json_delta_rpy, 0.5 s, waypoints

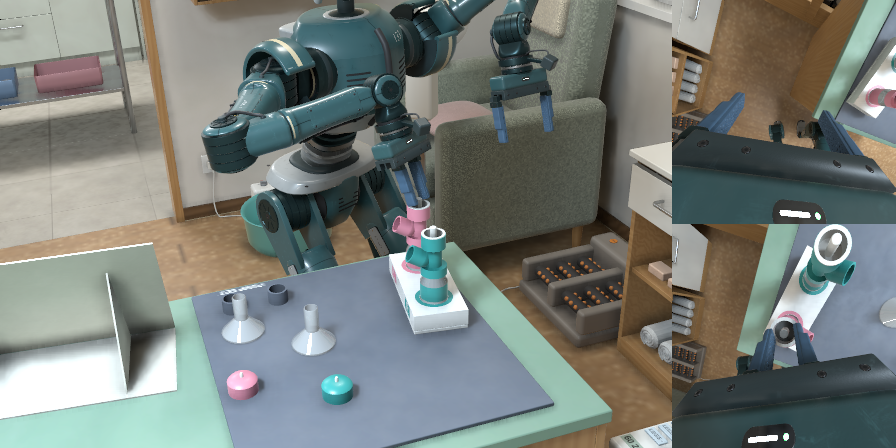R 405 -184 976, 36 4 -93, 10 -99 -1, 27. L 428 119 1020, 29 -9 -95, -28 -96 1, 104. Base. Camera 1396 -1237 1673, -68 58 -46, 67 74 -6

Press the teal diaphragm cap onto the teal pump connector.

{"right": {"position": {"x": 25.4, "y": -54.9, "z": 47.3}, "rotation": {"roll": 0.0, "pitch": 0.0, "yaw": -3.7}, "grip": 0.60}, "base": {"forward": -0.1, "left": 0.1, "turn_left": 0.0}}
